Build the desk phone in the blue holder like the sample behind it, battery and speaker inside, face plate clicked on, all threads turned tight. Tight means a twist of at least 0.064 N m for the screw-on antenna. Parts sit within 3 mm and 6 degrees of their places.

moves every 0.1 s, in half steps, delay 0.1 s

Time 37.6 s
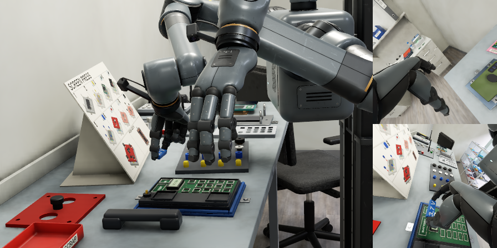C513 R481589565475597505542507591029t516514623i526577625m506544569r487541561e495512623 L509554449501600500540500592096t517513622i529394623m506393625r482393621e596554478

R498552479
R500548492497496500500
R500528497e496524501
hold
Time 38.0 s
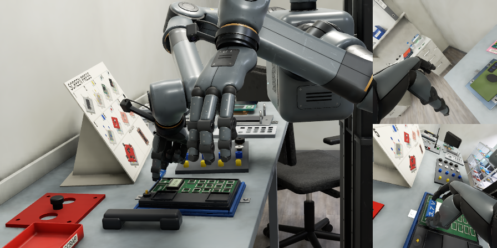C513 R480600561474596502536508593029t516514623i526577625m506544569r487541561e497519616 L509554449501600500540500592096t517513622i529394623m506393625r482393621e596554478

R500500500t502504500
hold
hold
hold
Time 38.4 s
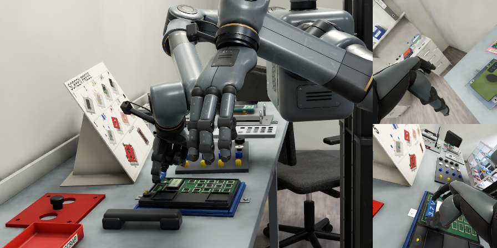C513 R480600561474596502536508593030t517514624i526577625m506544569r487541561e496521616 L509554449501600500540500592096t517513622i529394623m506393625r482393621e596554479

R497510497499502504500
R497520494499504507500e500524494
R497520494500504506500e500528497
R500516497e499524499
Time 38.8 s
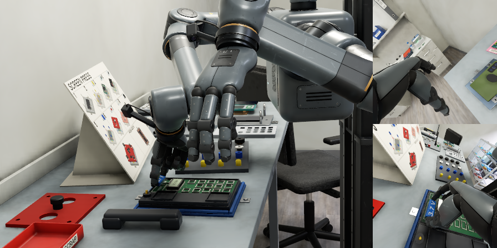C513 R480603560471596502537510592030t518514624i526577625m506544569r487541561e496523616 L509554449501600500540500592096t517513622i529394623m506393625r482393621e596554478

R500512500500500503500e499514501
R503508503
R504506504
R503504503
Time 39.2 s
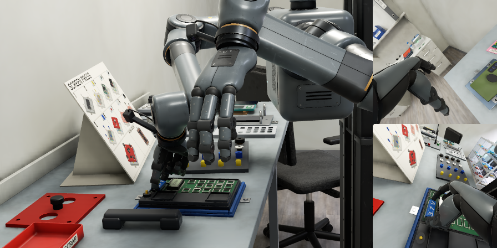C513 R480605560469595502538510592030t518514624i526577625m506544569r487541561e496527616 L509554449501600500540500592096t517513622i529394623m506393625r482393621e597553479

Rt500504500
R501502501
hold
Rt500504500i500497500
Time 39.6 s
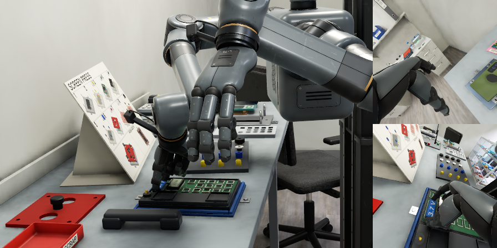C513 R480606561469595502537510592030t517514624i526576624m506544569r487541561e496527616 L509554449501600500540500592096t517513622i529394623m506393625r482393621e597553479

R501500501t500501500i500499500
Rt501500500i500501500
Rt500499500i500502500
Rt500498500i500503500
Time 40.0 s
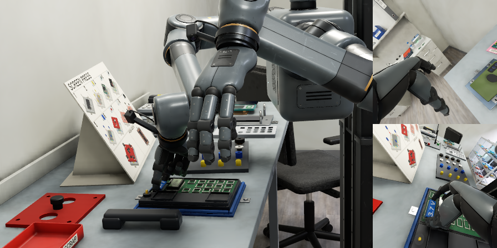C513 R480606561469595502537510592031t517513624i526577625m506544569r487541561e496527616 L509554449501600500540500592096t517513622i529394623m506393625r482393621e597553479

Rt500498500i500503500
Rt500497500i500504500
hold
Ri500505500
Rt500496499
Ri500506500
Rt500496500
Rt500496500i501506500
Ri501507501
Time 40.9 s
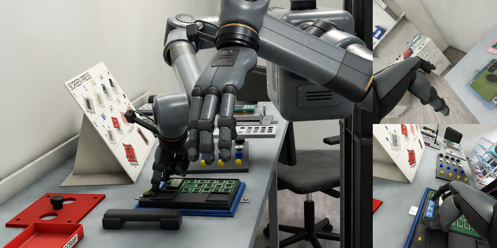C513 R480606561469595502537510592034t518511623i526579624m506544569r487541561e496527616 L509554449501600500540500592096t517513622i529394623m506393625r482393621e597553479

Rt500495500
hold
Ri501508500
Rt499494501
Ri501509500
hold
Ri501509500
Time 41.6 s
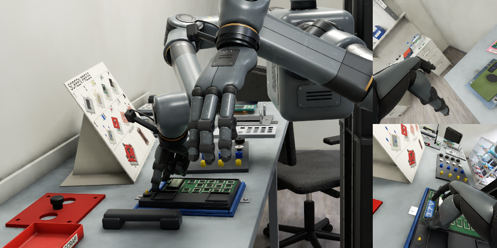C513 R480605561469595502537510592034t518511624i526579625m506544569r487541561e496527616 L509554449501600500540500592096t517513622i529394623m506393625r482393621e597553479

R500502500t499493499i501510500
R503492500
R504480501
R504462501t499494499i501505499
R503450500t500503500i500496500m500500503r500499502
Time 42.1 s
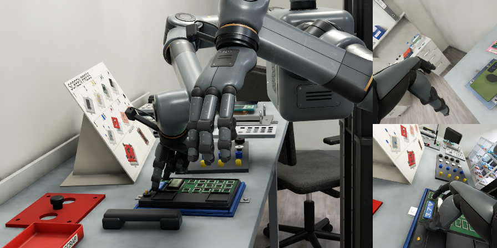C513 R481603561469595502538510592043t517506624i527587625m506544569r487541561e496526617 L509554449501600500540500592096t517513622i529394623m506393625r482393621e597553479

R500448500t500505500i500494500m500500504r500499504e503462500
R499454501m500500504r500499504e508450497
R500470500t500503500m500500503r500500503e507466496
hold
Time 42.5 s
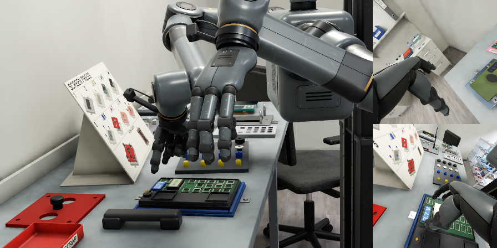C513 R481593561469595502537510592038t517509623i527583625m506544573r487540565e496518617 L509554449501600500540500592096t517513622i529394623m506393625r482393621e596554478

Rr500500501
hold
hold
Rt500497501i500503501m500500505
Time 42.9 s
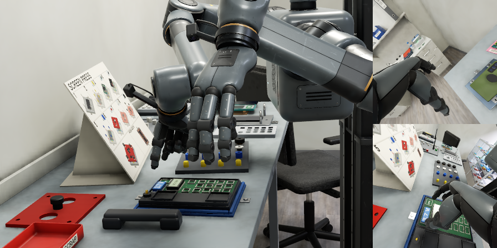C513 R481592561469595502537510592036t517511623i527582625m506544574r487540566e497516617 L509554449501600500540500592096t517513622i529394623m506393625r482393621e596554478

Rt499490501i501511501m500505522
Rt500483500i502517500m500528543
Rt500481498i502517499m500552544
Rt500486498i501513498m500556527
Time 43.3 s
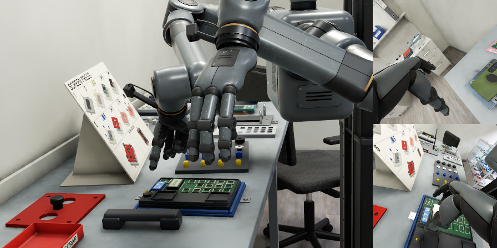C513 R481592561469595502537510592062t517498624i528596626m506556609r487540566e497516617 L509554449501600500540500592096t517513622i529394623m506393625r482393621e596554479

Rm500539507
Rm500518499
hold
R500498503500502500500t500506502i500497501m500497500
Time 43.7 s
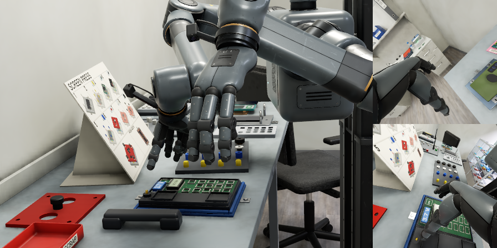C513 R481592561469595502537510592096t516487622i529606624m506606625r487540566e497516617 L509554449501600500540500592096t517513622i529394623m506393625r482393621e596554479

R500484517501508499500t500512502i499492501m500490500e500478511
R500472537500516497500t500514502i499489501m500488500e497456525
R499474569499528496500i499488500m500488500e486454557
R499484600499542496500i499489500m500488500e475468585
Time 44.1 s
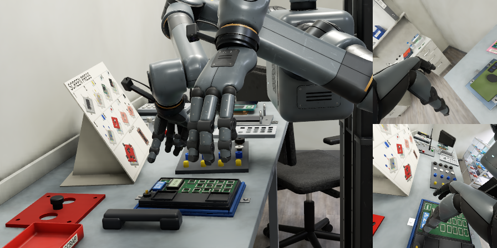C513 R481588566471596504545510589081t516498624i528595625m506596624r487540566e496512620 L509554449501600500540500592096t517513622i529394623m506393625r482393621e596554478

R500494617499550493500i499489500m500488500e474478606
R498498627499554493500t500490498i499489500m500488500e480482618
R498500630499556493500t500487498i499489500m500488500e490482625
R500500629497554492500i499489500m500489500e501486627
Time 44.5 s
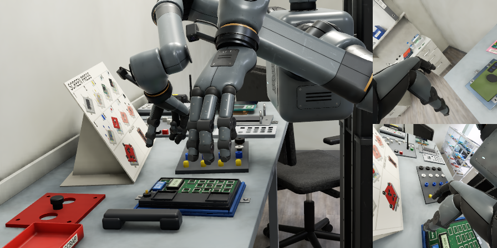C513 R481587591477597512574509566067t517498624i527582625m506581625r487540566e492506641 L509554449501600500540500592096t517513622i529394623m506393625r482393621e596554478

R501500630496554493500t500506501i500501500m500501500e514488631
R501502630496556493500t500504501i500498500m500499500e525500637
R501502630497556494500t500509500i500497500m500498500
R500500629496554496500t500510500m500495500
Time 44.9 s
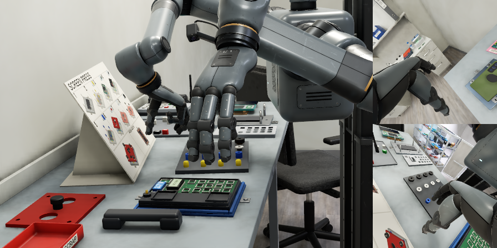C513 R481587619488598515595507531063t517497624i526577625m506576625r487540566e494503670 L509554449501600500540500592096t517513622i529394623m506393625r482393621e596554478

R500500629496554496500e566500618
R501500627496554496500t500510500e574500604
R500500629494554497500t500510500e583502596
R501500627493554499500t500510500e588504584
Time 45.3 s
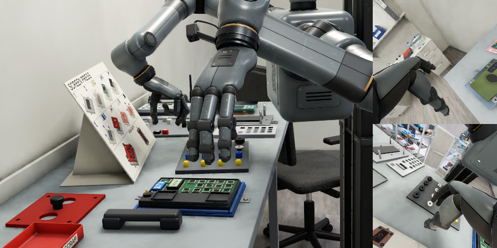C513 R481587646496599514599505491047t517509624i526572625m506572625r487540566e508504696 L509554449501600500540500592096t517513622i529394623m506393625r482393621e596554478

R500500629494554500500t500511500
R500500629494554500500t500503499i500498499m500498499r500500499
R500500629494554500500t500502500i500500499m500500499r500500501
R500498626496554501500t500502500i500499500m500499500
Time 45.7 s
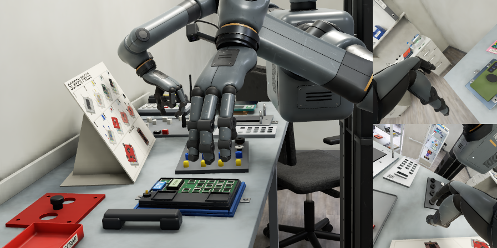C513 R481587674501600509588503452036t517518624i526571624m506571624r487540566e527506712 L509554449501600500540500592096t517513622i529394623m506393625r482393621e596554478

R501500627496554501500t500505499i500499500m500499500r500500499
R500500629496554501500t500503500i500500501m500501501r500500499
R500502629497552503500i500501500r500500499
R500504623497550503500r500500501
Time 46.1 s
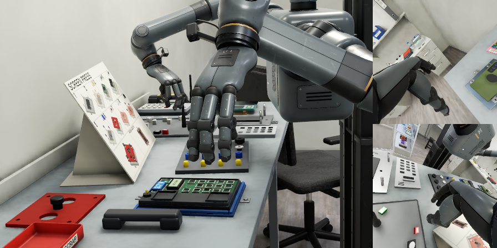C513 R481587702503600503562501421033t517522623i526571625m506571624r487540566e542509719 L509554449501600500540500592096t517513622i529394623m506393625r482393621e596554478

R502512609497546503500e516502504
R501522588499538504500
R499534564499526504500
R502546541500516503500
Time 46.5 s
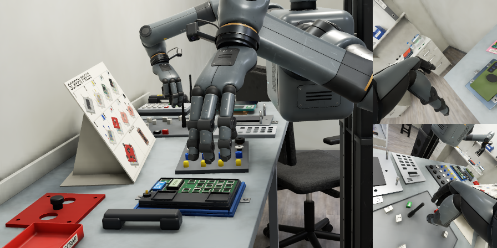C513 R481590724501600500534500406034t517521624i526572625m506572625r487540567e546510720 L509553449501600500540500592096t517513622i529394623m506393625r482393621e596554479

R499548521501510501500
R500544508
R500528503
hold
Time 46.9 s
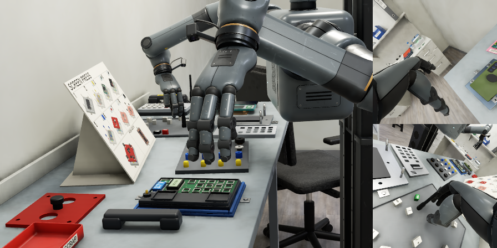C513 R481600728500600500528500404034t517521624i526572625m506572625r487540567e542513720 L509554449501600500540500592096t517513622i529394623m506393625r482393621e596554479

hold
hold
hold
hold
R517502503
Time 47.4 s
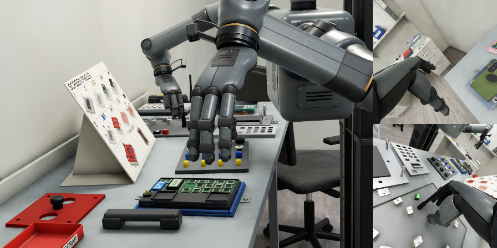C513 R481600728500600500528500404034t517521624i526572625m506572625r487540567e542513720 L509554449501600500540500592096t517513622i529394623m506393625r482393621e596554479

R531504505
R535508507
R528512505t500504500i500498500m500497500
R514516503t500505500i500495500m500495500
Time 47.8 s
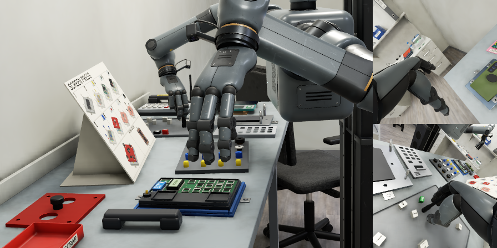C513 R486601729500600500528500404034t517521624i526572625m506572625r487540567e546513721 L509554449501600500540500592096t517513622i529394623m506393625r482393621e596554479

R504518501
R500514500t500505499i500498500m500498499
Rt500501500i500499500m500499500
hold
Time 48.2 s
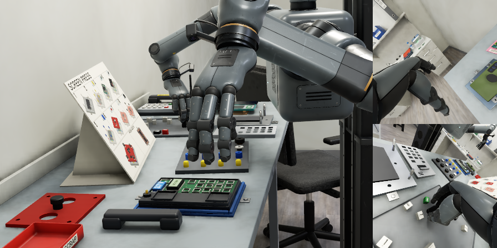C513 R488605729500600500528500404025t517527624i525568625m506567625r487540567e546514721 L509554449501600500540500592096t517513622i529394623m506393625r482393621e596554479

Rt500501500i500498500m500498500
Rt500505500i500495500m500495500
Rm500495500
Rt500504500i500495500m500495500
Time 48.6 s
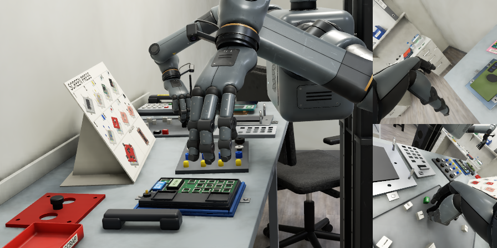C513 R488605729500600500528500404021t517528624i525566625m506565625r487540567e546514721 L509554449501600500540500592096t517513622i529394623m506393625r482393621e596554479

Rt500504500i500495500m500495500
Rt500504500i500495500m500495500
Rt500504500i500495500m500495500
Ri499495500m500495500
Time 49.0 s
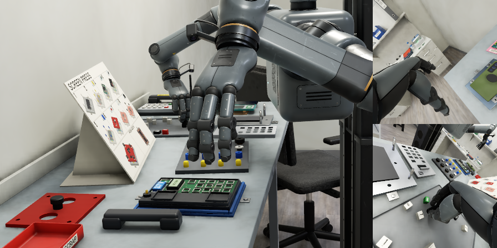C513 R488605729500600500528500404009t517534624i525560625m506559625r487540567e546514721 L509554449501600500540500592096t517513622i529394623m506393625r482393621e596554479

Rt500503499i500498499m500498499
Rt501511497i500496498m500496498r500500498
Rt502518494i499493497m500494496r500500497
Rt502519493i499492497m500492496
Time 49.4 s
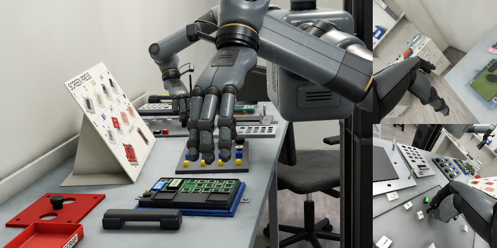C513 R488605729500600500528500404007t517534624i524558625m506557625r487540566e546514721 L509554449501600500540500592096t517513622i529394623m506393625r482393621e596554479

Ri499490497m500491496r500500497
Rr500500497
Rr500500497
Ri499490496r500500497
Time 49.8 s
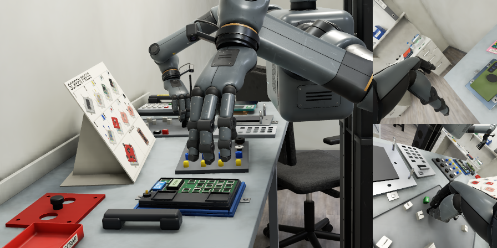C513 R488605729500600500528500404004t517536623i524558625m506556625r487540562e546514721 L509554449501600500540500592096t517513622i529394623m506393625r482393621e596554479

hold
R500496500r500501497
R500478500
R500458500
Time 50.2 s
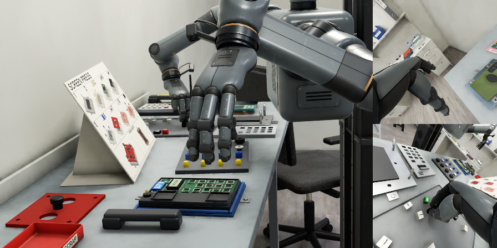C513 R488604729500600500528500404004t517536623i524557625m506556625r487541559e546514721 L509554449501600500540500592096t517513622i529394623m506393625r482393621e596554479

R501436499r500501498
R499418493
R490414465500504500500
R478422431499510499500
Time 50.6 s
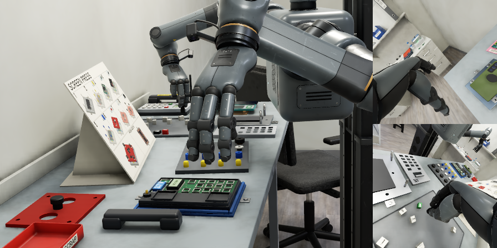C513 R488589728500600500528500404004t517536623i524557625m506556625r487542556e552511721 L509554449501600500540500592096t517513622i529394623m506393625r482393621e596554479

R471450401499514499500
R467478380500516500500
R464496372500516500500
R462500370497516500500
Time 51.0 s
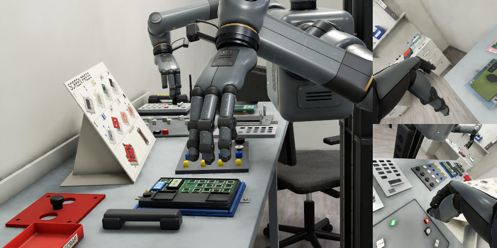C513 R481580706500600501518501402004t517536623i524557625m506556625r487542556e557510721 L509554449501600500540500592096t517513622i529394623m506393625r482393621e596554478

R464502372497516500500
R465502370499518501500
R465502370499518501500e459488490
R468502370499518501500
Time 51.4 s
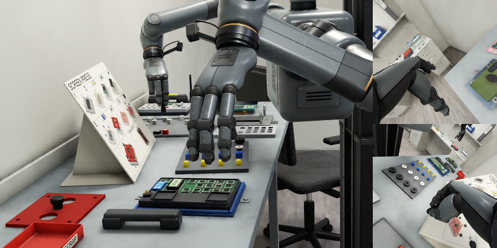C513 R474580678501600500506500400004t517536623i524557625m506556625r487542556e552509721 L509554449501600500540500592096t517513622i529394623m506393625r482393621e596554479

R471500370499518501500
R475502369499518501500
R476502367497518503500e438482475
R479502367497518503500e433478468
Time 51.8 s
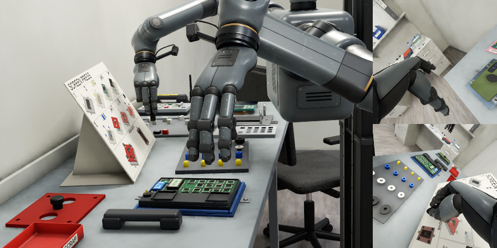C513 R468580650501600500493500400004t517536623i524557625m506556625r487542556e541506718 L509554449501600500540500592096t517513622i529394623m506393625r482393621e596554478

R485502367500518503500e430476460
R490502367500518503500e429472450
R495500366497518503500e427464437
R499500367497518503500e429454421
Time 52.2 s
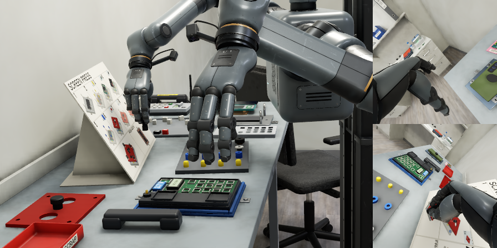C513 R465580621500600499480499402004t517536623i524557625m506556625r487542556e525501709 L509554449501600500540500592096t517513622i529394623m506393625r482393621e596554478

R502502367499518501500e433440400
R505502367500520503500e445428376
R507502375500518503500e457444382
R512502385497516503500e457488415
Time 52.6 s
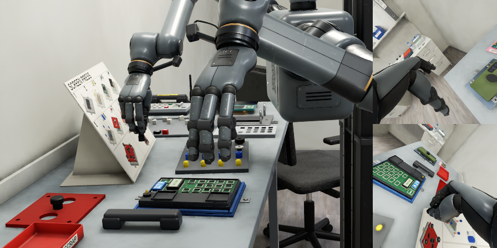C513 R466580593499600499467499406004t517536623i524557625m506556625r487542556e511489688 L509554449501600499540500592096t517513622i529394623m506393625r482393621e596554478

R512500385497516503500
R512500377497518503500
R512504374497518503500
R512510374497518503500e457540407
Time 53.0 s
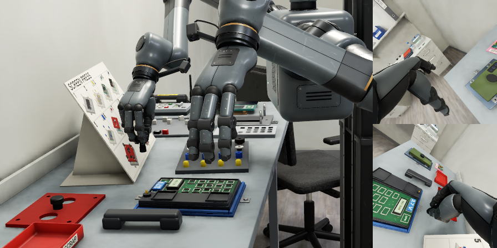C513 R470580568499600499456498410004t517536623i524557625m506556625r487542556e501490670 L509553449501600499540500592096t517513622i529394623m506393625r482393621e596554479

R512520391499514501500
R508532421499510501500
R502544455499506501500
R500550480499504501500
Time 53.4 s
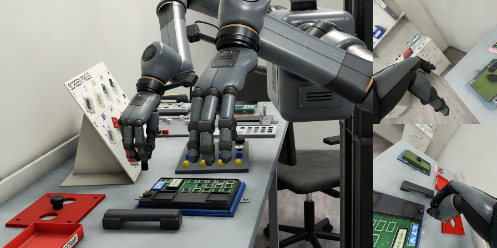C513 R472585547498600498447498415004t517536623i524557625m506556625r487542556e494498652 L510554449501600500540500592096t517513622i529394623m506393625r482393621e596554479

R499538493
hold
R501504499
hold
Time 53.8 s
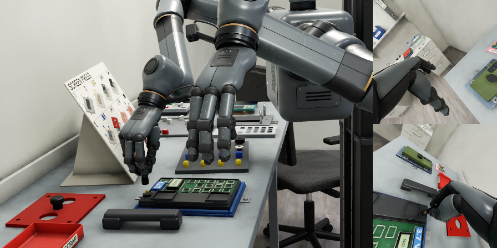C513 R472591545498600498446497416004t517536623i524557625m506556625r487542556e491505649 L509554449501600500540500592096t517513622i529394623m506393625r482393621e596554478

hold
hold
hold
hold
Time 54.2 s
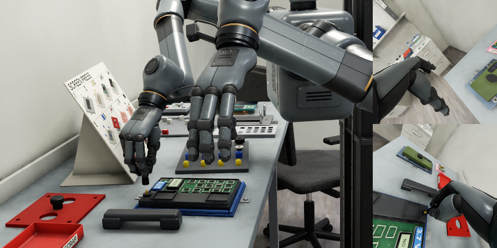C513 R472592545498600498446497416004t517536623i524557625m506556625r487542556e491505649 L509554449501600500540500592096t517513622i529394623m506393625r482393621e596554478

R499504499500500497500
R500508497499500493500
R500510497499500493500
R500512500
hold
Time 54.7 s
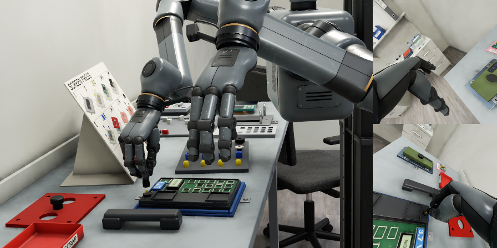C513 R472593545501600497446499416004t517536623i524557625m506556625r487542556e491506649 L509554449501600500540500592096t517513622i529394623m506393625r482393621e596554478

hold
hold
R500502500
R500504500
R500506500
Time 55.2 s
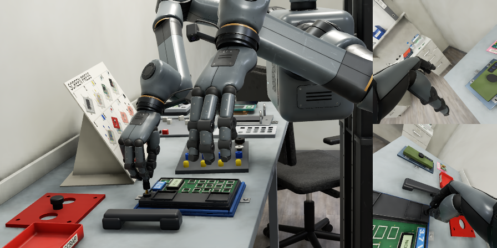C513 R472594545502600497446499416004t517536623i524557625m506556625r487542556e490507649 L509554449501600500540500592096t517513622i529394623m506393625r482393621e596554478

R500508500
R500508500
R500508500
R500506500e501498496
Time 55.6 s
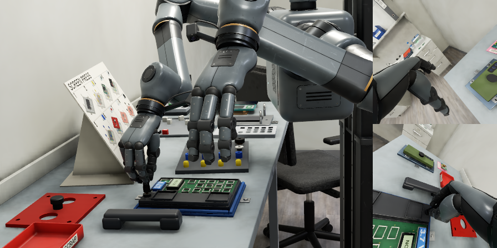C513 R472596545502600497446499416004t517536623i524557625m506556625r487542556e490508649 L509554449501600500540500592096t517513622i529394623m506393625r482393621e596554478

R500506500
R500508500
R500500500
hold
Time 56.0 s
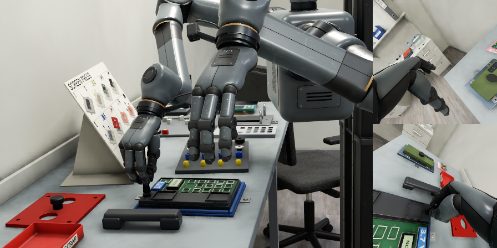C513 R472596545501600497446498416004t517536623i524557624m506556624r487542556e490508648 L510553449501600500540500592096t517513622i529394623m506393625r482393621e596554478

hold
hold
hold
hold
R500500500500518500500
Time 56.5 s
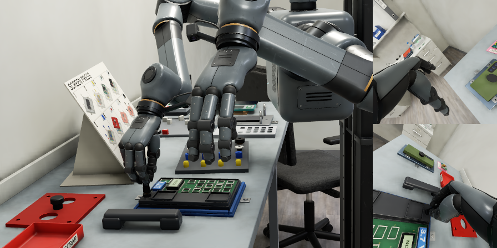C513 R472596545502600497446499416004t517536623i524557624m506556624r487542556e490508648 L509554449501600500540500592096t517513622i529394623m506393625r482393621e596554478

R500500500501540501500
R500502500503564500500e498512473
R500502500503582500500
R500502500501590501500e507508436
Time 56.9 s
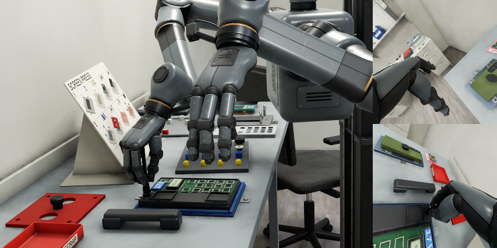C513 R472596545501600498420500439004t517536623i524557624m506556624r487542556e490510646 L509553449501600500540500592096t517513622i529394623m506393625r482393621e596554478

R500502500501592501500
R500502500501592501500
R500502500503592500500e519520421
R500502500503592500500
